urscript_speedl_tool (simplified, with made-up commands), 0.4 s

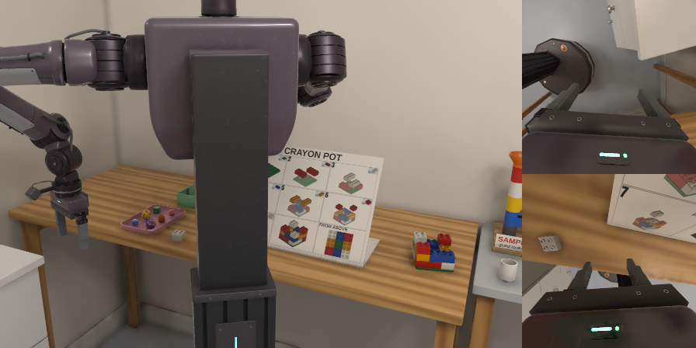R -117 585 1343, 1 100 0, 99 -1 -17, 64. L -474 568 1202, 0 100 0, -70 0 71, 110. Base. Camera 663, 0 31 95, 100 -1 0

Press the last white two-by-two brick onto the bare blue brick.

right: speedl(in_tool([0.060, -0.222, 0.013, 0.00, 0.00, 0.01]), a=5)
right: rq_move(106)
left: speedl(in_tool([0.000, 0.000, 0.000, 0.00, 0.00, 0.00]), a=5)
left: rq_move(0)
set_base([0.000, 0.000, 0.000])
